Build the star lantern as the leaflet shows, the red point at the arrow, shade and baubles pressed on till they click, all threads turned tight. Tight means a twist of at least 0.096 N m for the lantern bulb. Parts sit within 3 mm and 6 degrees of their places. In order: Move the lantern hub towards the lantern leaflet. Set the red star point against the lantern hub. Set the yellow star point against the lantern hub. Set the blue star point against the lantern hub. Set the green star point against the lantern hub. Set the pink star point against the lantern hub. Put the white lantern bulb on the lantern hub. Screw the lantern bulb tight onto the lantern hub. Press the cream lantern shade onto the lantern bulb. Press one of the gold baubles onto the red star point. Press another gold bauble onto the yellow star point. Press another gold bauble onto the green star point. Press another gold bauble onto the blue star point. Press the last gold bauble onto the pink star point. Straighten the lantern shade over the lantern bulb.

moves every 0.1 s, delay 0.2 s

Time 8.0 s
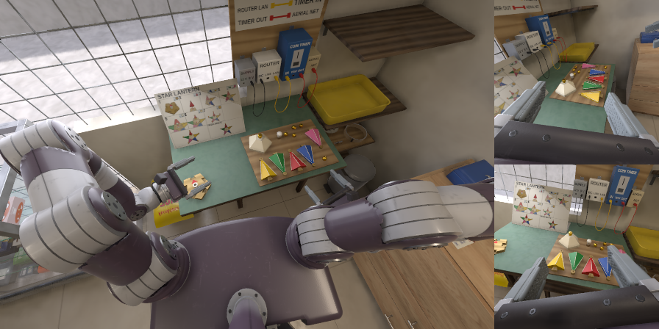C560 R562660327462528588584470546094e604577276 L458655334573521565557534425094e413574298

hold
B504498506
B513495520
R500500502 L500500502 B524491537
B533487550
B538485557
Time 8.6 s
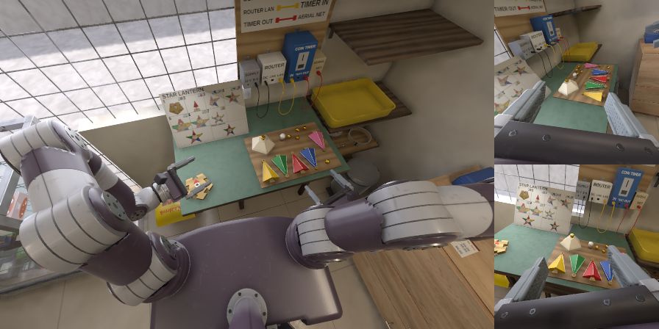C560 R563659328462527588584470545094e604577275 L458654335573521565557534425094e414574301

B538486559
B534488552
B525490539
B513495520
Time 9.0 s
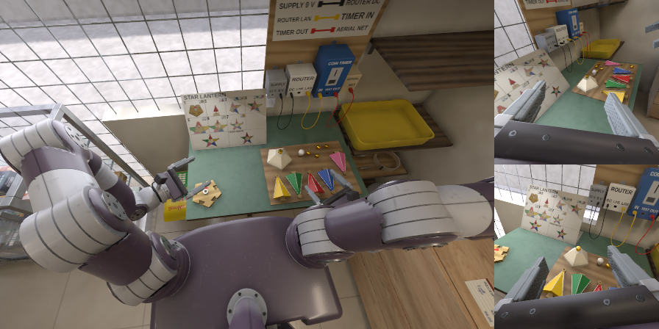C560 R562660326462528588584471546094e603577270 L458655333573522565557534425094e413574297

hold
hold
hold
hold
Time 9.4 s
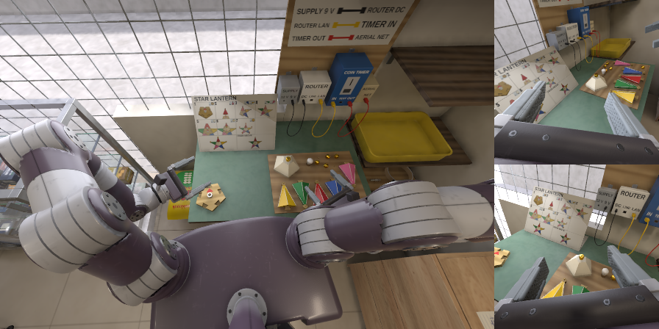C560 R562660326462528588584471546094e604577275 L458655333573521565557534425094e413574297

hold
hold
hold
hold
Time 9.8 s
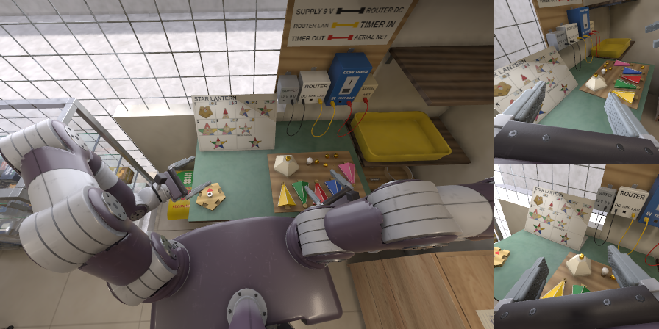C560 R562660327462528588584471546094e604577276 L458655334573521565557534425094e413574298

R499500499 L499500499
R500505500e500506500 L500506500e500506500
R500514500e500514500 L500514500e500514500
R499520500e500521500 L500520500e500520500
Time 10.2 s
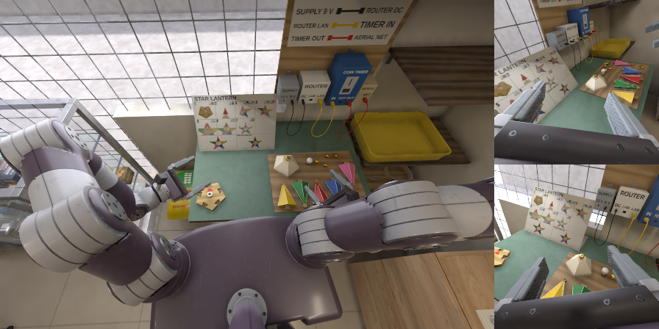C560 R562660327462528588584470546094e604577276 L458655334573521565557534425094e413574299

R499521500e500522500 L499521499e500522500
R500518499e499519500 L499518499e500519499
R500512499e499512500 L499512500e501512499
hold
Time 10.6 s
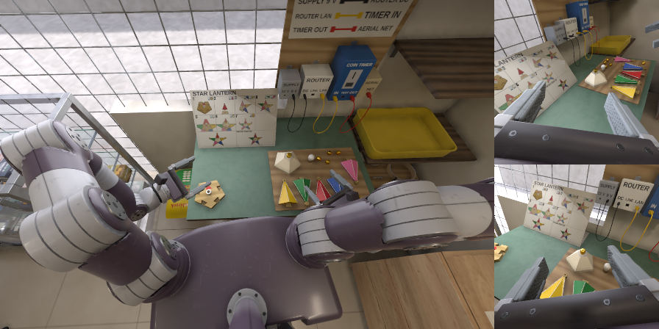C560 R562660327462528588584471546094e604577276 L458655334573521565557534425094e413573299

hold
L500500499
hold
hold
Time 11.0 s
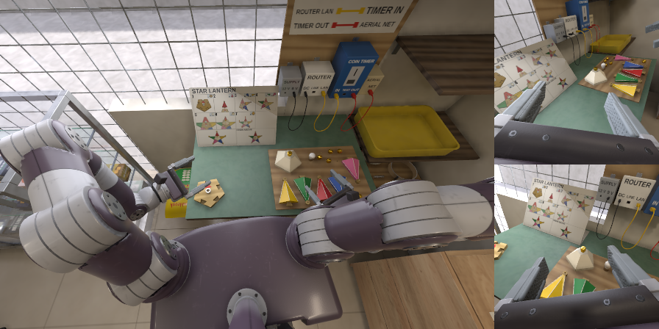C560 R562660327462528588584471546094e604577276 L458655334573521565557534425094e413574298

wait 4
R500502501500499496486 L499510501496501501460
R502504502499498491500 L499522503492502503460
R504507503499497485500 L498536505487504504471
R505510504499495480500 L497548506483505506500
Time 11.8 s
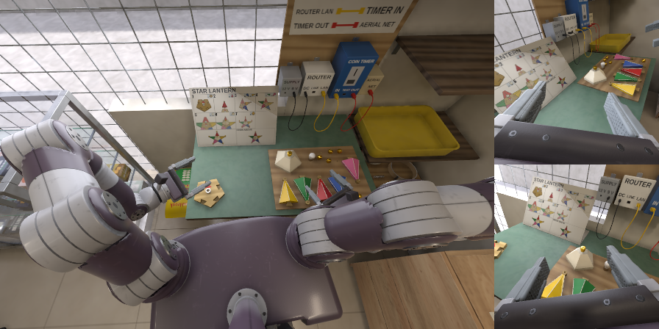C560 R563660327462529588583468546079e603577277 L458657334573523564556532424079e413575299

R506511504498493477500 L497554506480505507500
R508512504497492475500 L496556505479505507500
R508513504496490475500 L496554504482504506500
R508513504496489475500 L497549503486503505500
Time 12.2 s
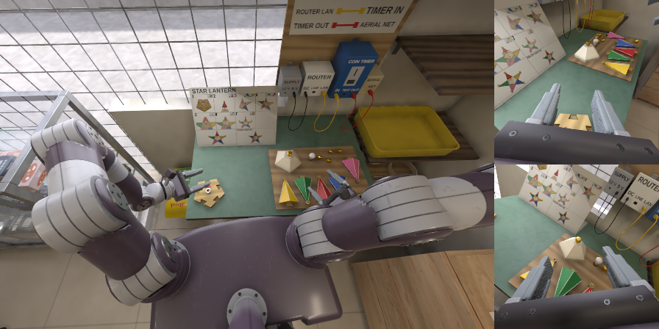C560 R565665329465541585567448553080e600573281 L458677337575543550548516414050e413583308

R508512504496488475500 L498536501492502504500
R508512504495487476500 L499522500
R509513504495485476500 L499511499
R509513503494484477500
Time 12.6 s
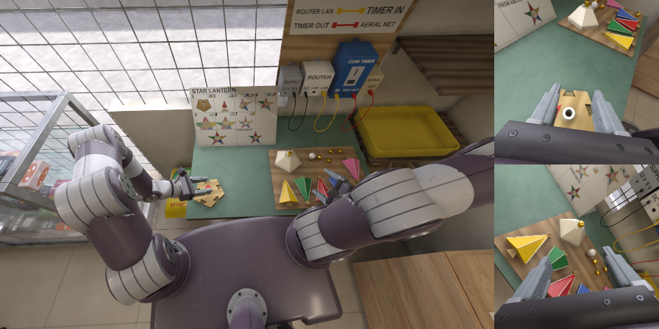C560 R569671331471558576532431565080e593568288 L457698338575556535543500410050e414597316

R509513503494483477500
R509513503493482478500
R510513503492480479500 L500499499499500500500
R510513504492478479500
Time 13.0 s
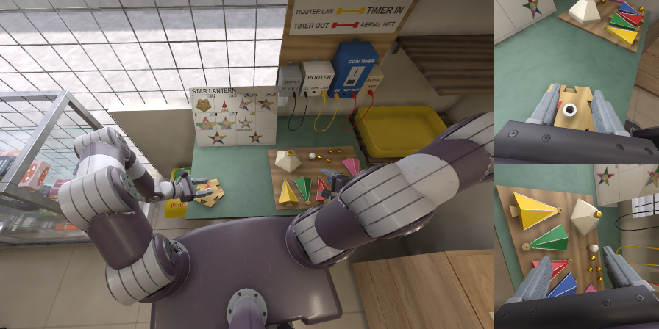C560 R573677333477573564489432573080e586565295 L457701338574557535543500410050e414599316

R509513503491477480500
R510513503490476481500
R511513504490475482500
R511513504489474484500
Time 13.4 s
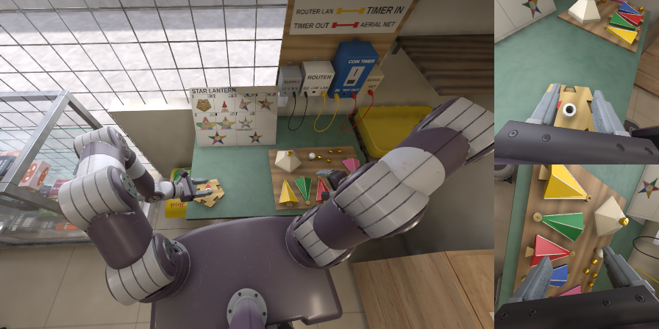C560 R577684335484586548446452569080e580564301 L457701338574558535543499410050e414599317

R511513503488472485500
R511513503488472487500
R510512503488474490500e499508523
R509511503489476492500
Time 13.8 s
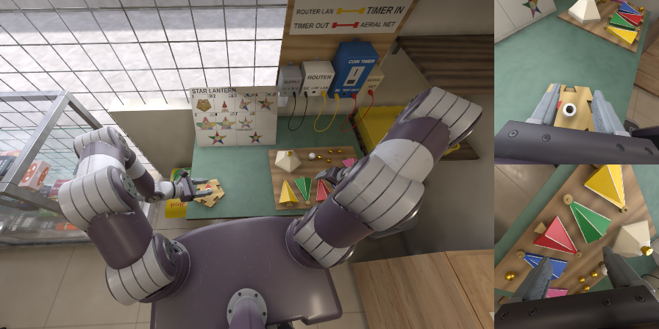C560 R582690337491596527413479544080e577566310 L457701338574558535543499410050e414599317

R507509502491480493500
R504508501494487496500
R503508500496492498500
R502508500497493499500
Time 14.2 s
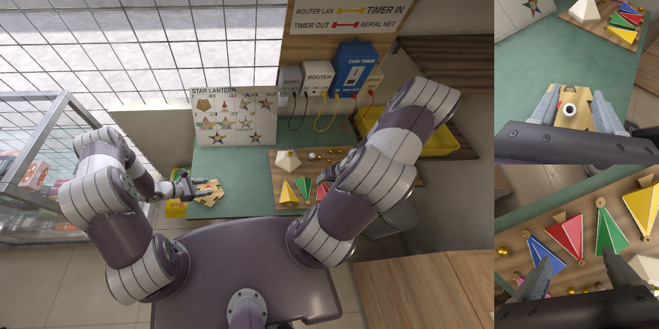C560 R586695339497600509401496510080e579569321 L457701338574558535543499410050e414599316

R501507500497493499500
R502508500497494498500
R502513500497496499500
R501515500498497500500
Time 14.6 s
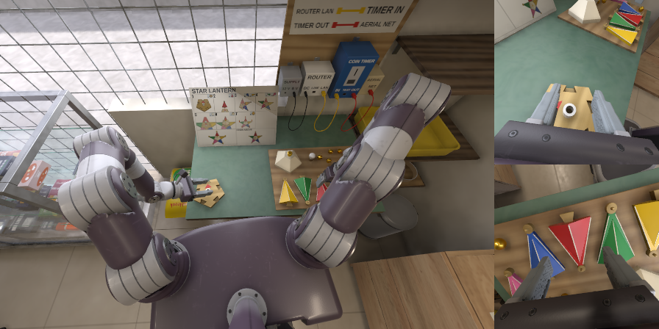C560 R587699339499600503400499498080e581572327 L457701338574558535543499410050e414599316

R501509500
hold
hold
R499499499
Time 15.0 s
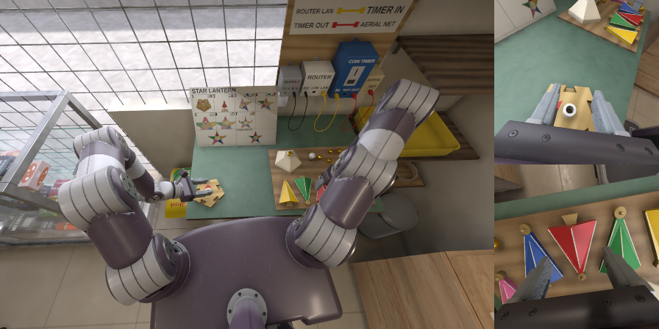C560 R587705339500600500400500493080e582577330 L457701338574558535543499410050e414599316

hold
hold
hold
R500498499
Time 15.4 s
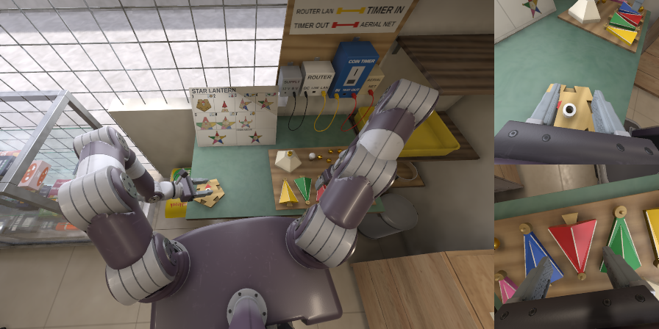C560 R588705339500600501400500493080e582578330 L457701338574558535543499410050e414599316

hold
L499498499
hold
L500499499
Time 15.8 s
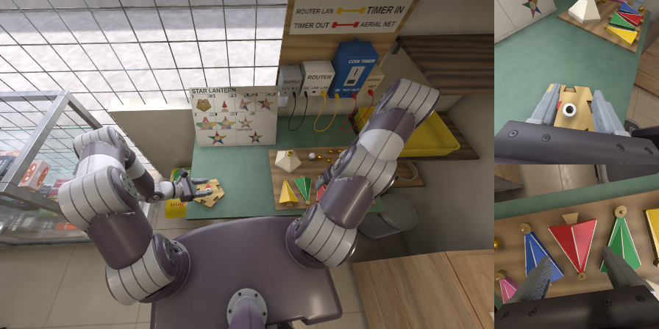C560 R588705339500600501400500493080e582577330 L457701338574558535543499410050e414599316

R499499499500500500500 L500500499501500500496
L499505500
L497513502
L497518502500500500496
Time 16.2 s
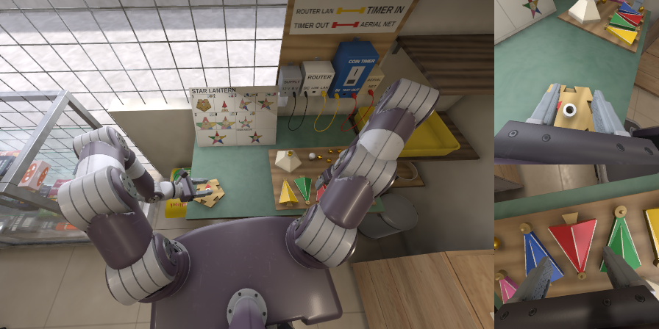C560 R587705339500600501400500493080e582577330 L457701338574557535543500410046e414599316

L499521500
L500518499501499500496
L500513499
L499507499500500501497
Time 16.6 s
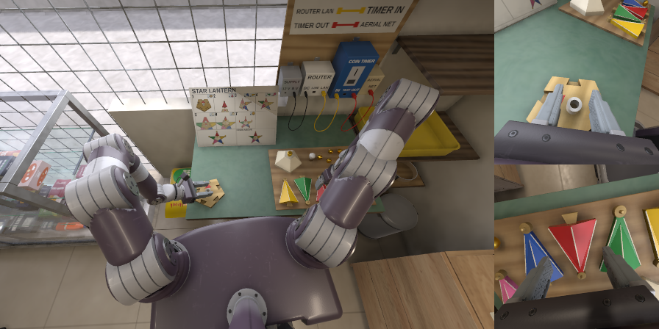C560 R588705339500600501400500493080e582577330 L456709339574557535543500410038e413606317

L499503499
hold
L500499499
L500499499500500500496
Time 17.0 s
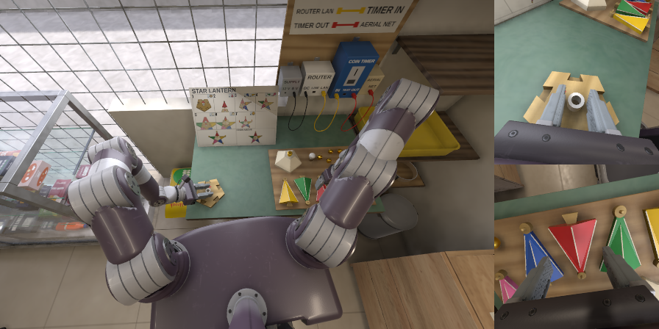C560 R588705339500600501400500493080e582577330 L456713339574557536543500410035e413610318

hold
L500499499500500500496
hold
L499499499500500500496
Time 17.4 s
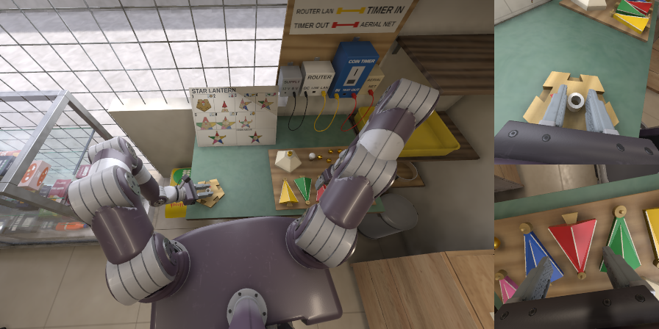C560 R588705339500600501400500493080e582577330 L456712339574557535543500410027e413610318

hold
L500499499500500500496
hold
hold
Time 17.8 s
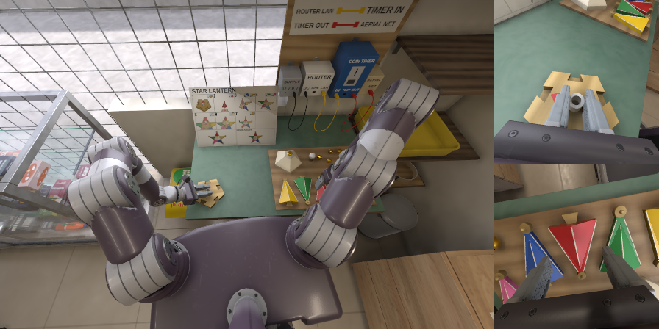C560 R588705339500600501400500493080e582577330 L456712339574558535543500410023e413610318

hold
L502492502500499500500
L506486505500496500500
L515489513500491500500
L524495522501486499500
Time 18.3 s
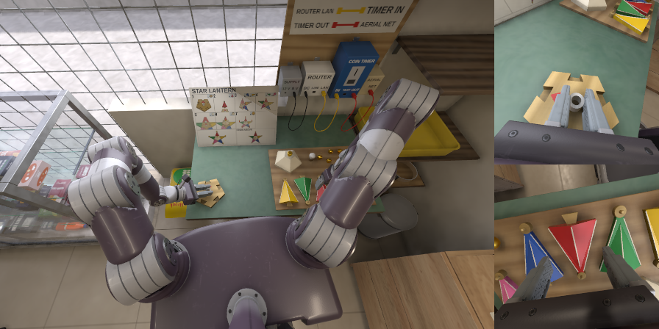C560 R588705339500600501400500493080e582577330 L457711339573558536544500410023e414609318

L531498529501482500500
R500500499 L535499531500479500500
L532499528500481500506
L526500523501484500500
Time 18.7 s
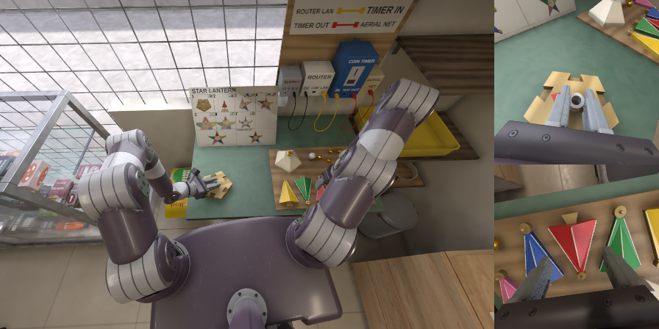C560 R588705339500600501400500493080e582577330 L467708349565557550561500420023e428606322

L516504515501489500500e534507508
L509509508501493500500e520511510
L503509503
L500506500500499500500
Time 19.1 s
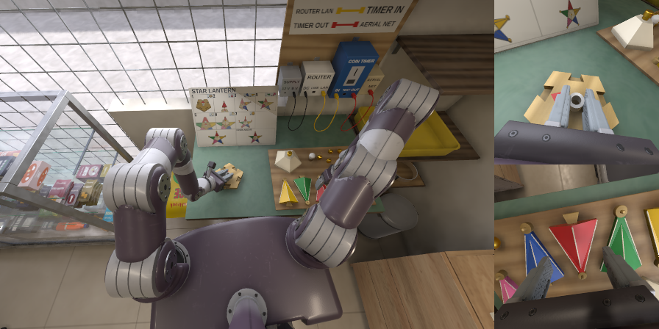C560 R587705339500600501400500493080e581577330 L478709360552557564578500437023e447608326

L499503499
hold
hold
hold
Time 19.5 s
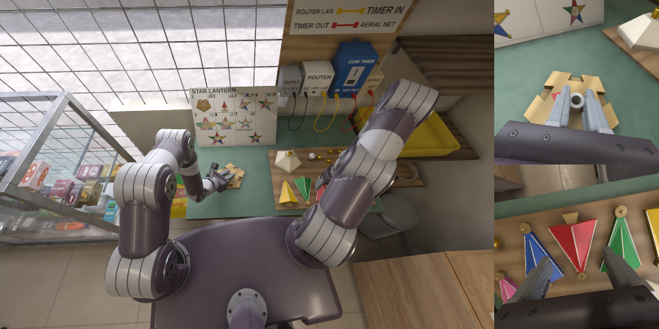C560 R587705339500600501400500493080e582578330 L479712361550557566579501439023e450611327

L499499499500500500500
hold
hold
hold
R500504499500501500497 L500499499500500500523
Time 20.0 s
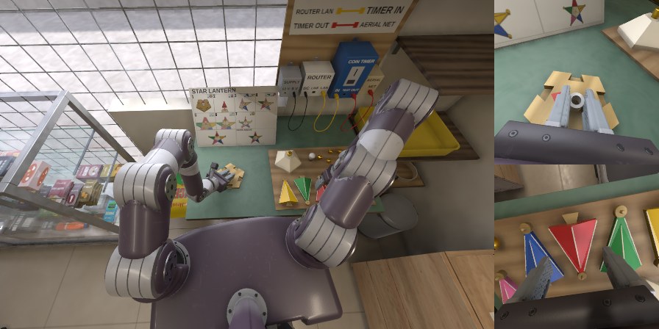C560 R587705339500600501400500493080e582578330 L479712361550557566580501439023e450611327

R499511498
R498514497501501499500
R498517498501501499497 L499492499
R498520498 L498481498
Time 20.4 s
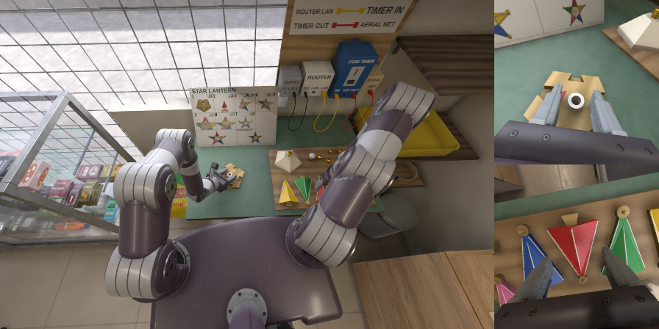C560 R587708339499600499400499494077e582580331 L479712361550557566580501439046e450610327

R499518498 L492469497500498500500
R499513498502500500497 L482462496500496500497
R498506497501500500500 L466466492499492500500e475467498
R498501498500500500497 L451473489499488500497
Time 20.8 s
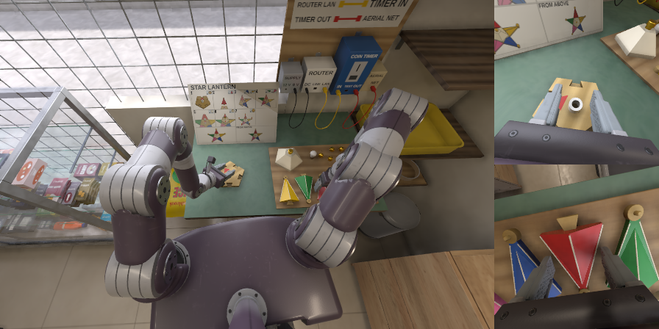C560 R587712339500600501400500495071e582584331 L476698360548557567581501441044e449598325

L442478489499486500500
R499500499500500500497 L440481487499485500500
L440480486500485500500
R500498498500500500497 L440480486500485501500
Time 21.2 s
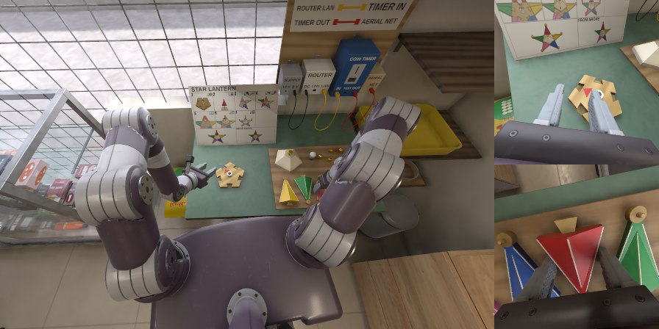C560 R587716339500600501400500495065e582588330 L455688355535559573590500457040e435587321

L440481486499485501500
R500499499500500499497 L439480486498485500500
R499500499 L439480486499485500500
L440481485499485501500e472478472
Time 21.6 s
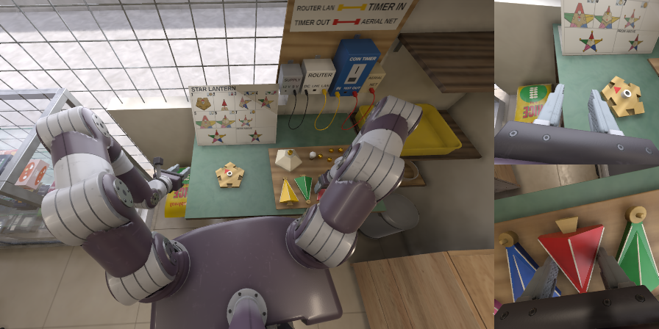C560 R587715339500600501400500495062e582588330 L429680349518560578598500478040e416578311

L443482486498485501500e474479478
L447483488499486500500
L460488490499490500500
L474492493499493501500
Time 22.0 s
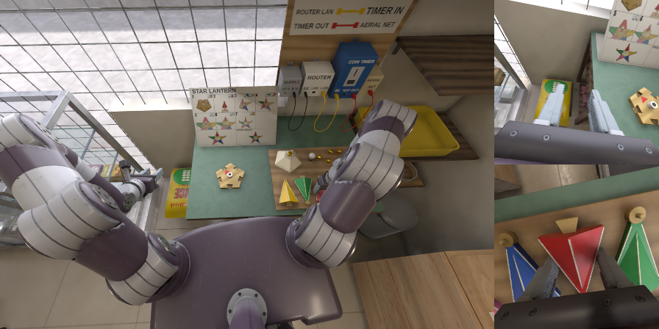C560 R587719339500600500400500495062e582591331 L403675343501561579600500500040e404572298

L487495496
L496498497
hold
hold
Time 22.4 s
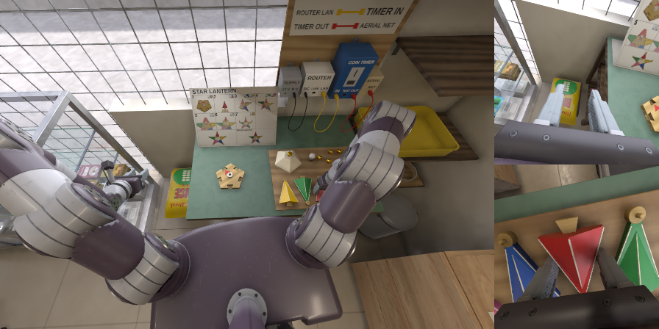C560 R587719339500600501400500495062e582591330 L394672340494562578600500508040e398567294

hold
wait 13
R500499499500500501500
Re504499504
R500494499e499495499
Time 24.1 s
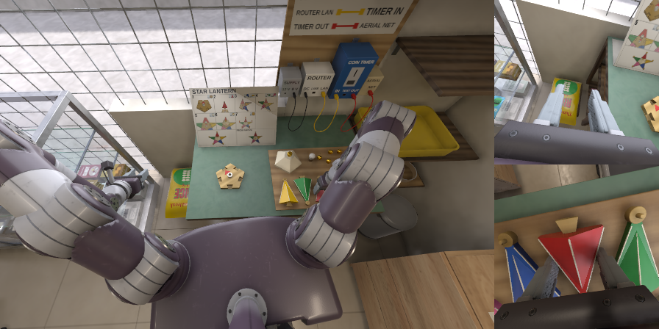C560 R587719339500600501400500495062e582591330 L394672340494562578600500508040e398567294

R500484499e502484504 Le501500501
R499479499e502479505 Le502500500
R499481499
R500484499
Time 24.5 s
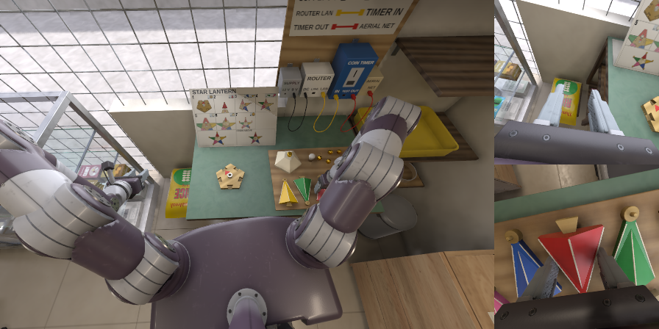C560 R587715339500600500400500495062e582589331 L394673340494562578600500508040e398568294

R500484499
R500484498
R500485498500500499500
R499485498
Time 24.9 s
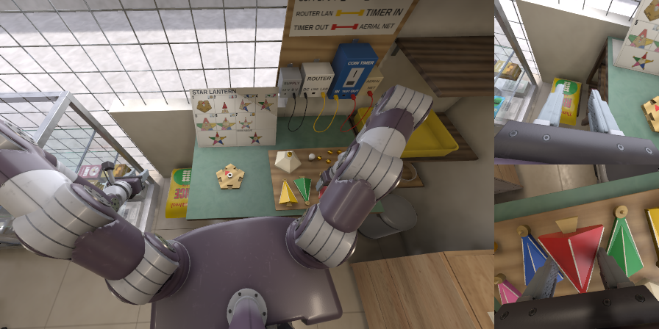C560 R587708339500600501400500495062e582581330 L394673340494562578600500508040e398568294

R493476500500498501500
R485465503500496501500e481469490 Le500500501
R472470508499494500500
R454475511498490500500
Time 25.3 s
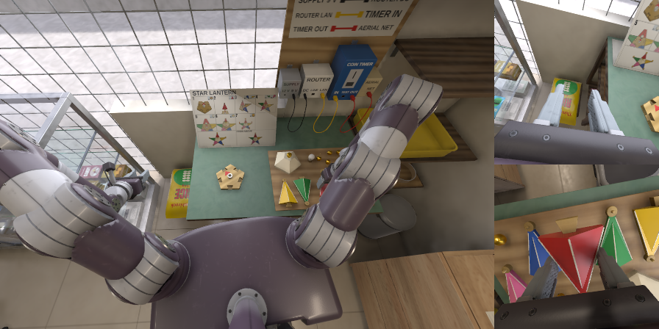C560 R586700340500600502400500493062e580575329 L393674340493562578600500508040e397570294

R447487515498488499500
R444497519499487500500
R444498520499486500500
R444498520499485500500
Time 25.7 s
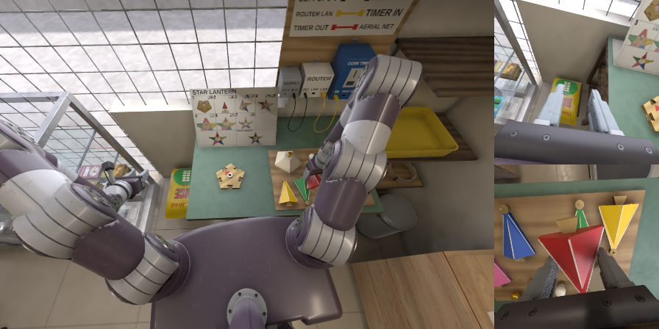C560 R566692345500600501402500479062e565565331 L394673340494562578600500508040e398568294

R443498519499485499500
R442498519499485499500e451505501 Le500500500
R443499521499485499500
R443500520499487498500e455510493 Le503500498
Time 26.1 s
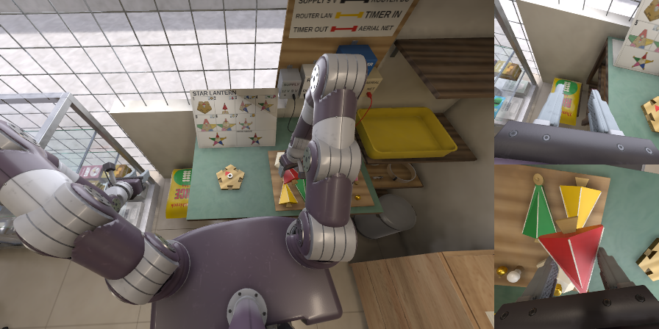C560 R541694352499600501407499463062e544568337 L394675340493562578600500508040e397570294

R443500520500487498500
R443502520499489497500e459517489 Le502500499
R442502521499490496500e461521487
R443504520500491495500e463526485
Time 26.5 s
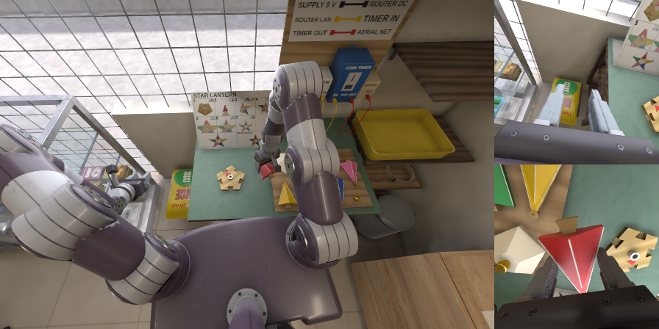C560 R515698361496600501414497450062e526573339 L394678340494562578600500508040e398574294

R426504526500492495500e453533485
R417506526499494493500e449540485
R400507532500494493500e441551485
R376511539499494493500e429567484
